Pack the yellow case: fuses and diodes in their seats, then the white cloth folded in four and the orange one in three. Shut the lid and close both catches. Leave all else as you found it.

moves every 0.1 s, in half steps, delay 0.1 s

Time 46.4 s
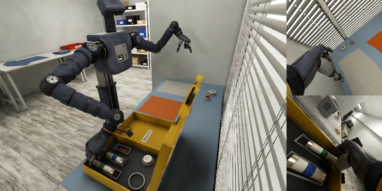C529 R434647358465593490454474415020t515522624i515571626m506544574r490540566l478539559e395565393 L582574558500600500416500554072t515512623i515394624m506456575r490460566l479461560e529577622

hold
hold
hold
Rt500506500i500495500
R500498500
Rt500505500i500494500
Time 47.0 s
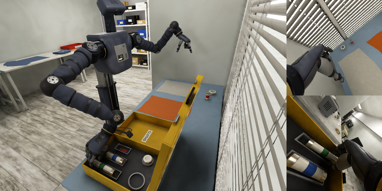C529 R434648358465593490454474415017t515525625i515569626m506544574r490540566l478539559e395565393 L582574558500600500416500554072t515512623i515394624m506456575r490460566l479461560e529577622

Rt500500499i500494500
Ri500494500
Rt500503499i500497499
R502498499t501510499i501494498m500500499r500500499l501500499
R504498499t501516497i502489496m500500497r500500497l501500497
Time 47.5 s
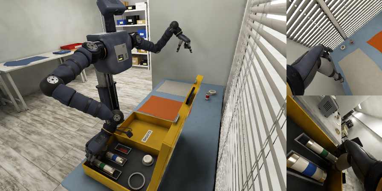C529 R434647358465593490454474415014t515524624i515563626m506544574r490540566l478539559e395565393 L582574558500600500416500554072t515512623i515394624m506456575r490460566l479461560e529577622

R507498495t501519495i502486495
R509498494m500500497r500500497l501500497
R511498496i502485495m500500497r500500497l501501497
R513498495t502516496m500500497
R513498495m500500497r500500497l500500498
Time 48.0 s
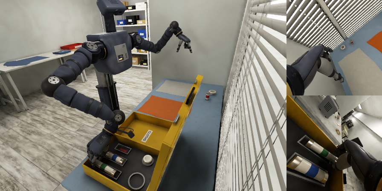C529 R436647357465593491454474415011t515528624i515563625m506544569r490540561l479539555e396566393 L582574558500600500416500554072t515512623i515394624m506456575r490460566l479461560e529577622

R512498493m500500497l500500498
R509500494m500500497r500501497
R506500498
R504498499m500500497l500501499
hold
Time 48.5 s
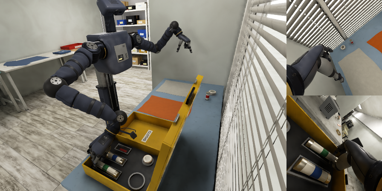C529 R438647356465593491454474415011t515528624i515563625m507544565r490541558l479540552e398567392 L582574558500600500416500554072t515512623i515394624m506456575r490460566l479461560e529577622

Rm500501498r500501499l500501499
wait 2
R498502501r499501499l500501499
hold
R498504501
R501504502t501512497i502488497r500501500
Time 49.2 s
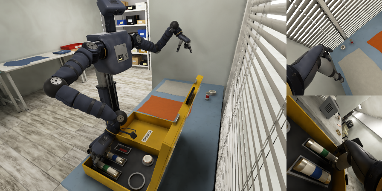C529 R438647356465593490454474415012t515527624i515563625m507545563r490542556l478542551e398567392 L582574558500600500416500554072t515512623i515394624m506456575r490460566l479461560e529577622

Rt500504499i500496499r501500500
Rt500499500i500501500r500499500
Rt500497500i500501499r500499500
Rt500495500i500502499
R498502501t500494501i500502500
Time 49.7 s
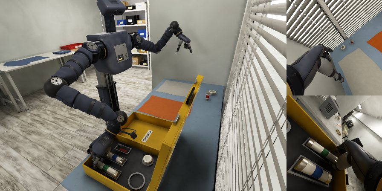C529 R439647356466593490454474415013t515528624i515567626m507545563r490542556l478542550e399567392 L582574558500600500416500554072t515512623i515394624m506456575r490460566l479461560e529577622

Ri500502500
Rt501494500
Rt501494500
Ri500501500m500500501r500500501l500500501
Rt500500501m500499505r500499504l500498503
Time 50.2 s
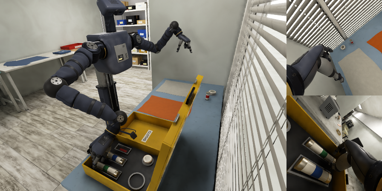C529 R438648356466593491454474415020t515522624i515569625m507545563r490542556l478542550e399567393 L582574558500600500416500554072t515512623i515394624m506456575r490460566l479461560e529578622

Rt500502500i500501500m500498507r500499503l501497504
Rm500499507r500499506l500499504
R500498500m500500505l500500503 L502500499t500496501i500504501
R500492500m500500502r500501503l500500503 L507508495498498501500t500488502i500511502
R502482499m500500502r500500502 L513518490496494501500t500492501i500508501
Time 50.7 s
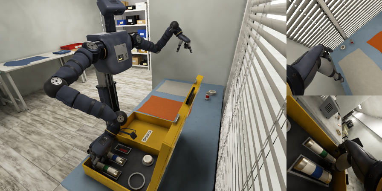C529 R438648356465593490454474415019t516523624i515570625m507543571r490540563l478540556e399567392 L582574558500600500416500554070t515511623i515396624m506456575r490460566l479461560e529577622

R503466503m500500502r500500502l501500502 L529536482492488501500t500495500i500506500
R509450505500498500500 L545552474487482501500t500497500i500503500
R521442509502490499500m500501502r500500501l500500502 L555566465484478502500t500492501i500508501m500500499r500500499l500500499
R533442513504482500500r500500501l500500501 L562574461482476503500t500498500i500501500r499500500l501500500
R549446520506474500500 L566578459482474503500t500494500i500507500r500500499l500500499
